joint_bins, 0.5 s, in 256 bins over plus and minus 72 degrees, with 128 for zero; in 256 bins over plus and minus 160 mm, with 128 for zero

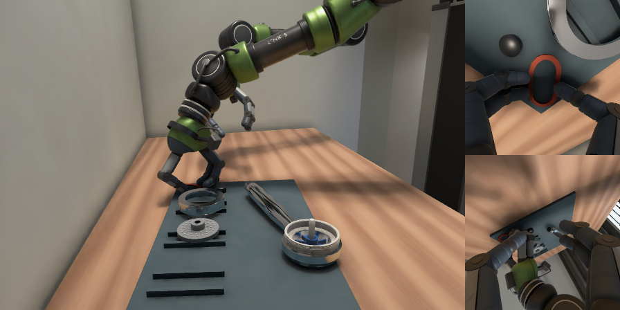R joints -14 6 86 11 -59 -132, 530 -4 112, -10 63 -77, -88 31 36, 45, tips 0 -31 145, 12 31 147, -12 31 147. L joints -17 28 40 -39 -46 -113, 636 99 9, -1 0 -100, 88 47 -1, 28, tips 0 23 128, 12 -23 130, -12 -23 130. Torso joints 743. Camera 671 728 268, -18 -94 -29, -98 19 -4

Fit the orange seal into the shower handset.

128 128 128 128 128 128 91 128 128 128 128 128 128 128 128 128 129 129 128 132 127 124 58 128 128 128 128 128 129 128 128 129 128
